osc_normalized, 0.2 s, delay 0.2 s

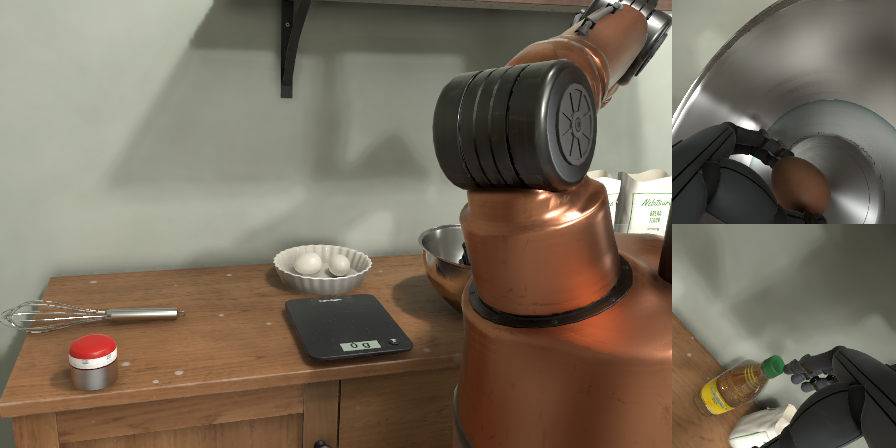R 566 -259 1166, 0 0 -100, 100 0 0, 81, tips 13 -10 103, 18 89 104, 3 90 105, -11 90 102. L 491 -84 857, -16 -7 -98, -92 -36 17, 50, tips 13 -7 105, 20 -69 106, 5 -70 105, -9 -36 47. Camera -474 480 1280, 92 -26 -29, -26 -96 3

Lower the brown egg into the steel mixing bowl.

[0.000, 0.000, 0.000, 0.000, 0.000, 0.000, -1.00, 0.000, 0.000, 0.000, 0.000, 0.000, 0.000, 0.000, 0.000, 0.000, 0.000, 0.000, 0.000, 0.000, 0.000, -0.032, 0.000, 0.000, 0.000, 0.13, 0.000, 0.000, 0.000, 0.000, 0.000, 0.000, 0.000, 0.000, 0.000, 0.000, 0.000, 0.000]
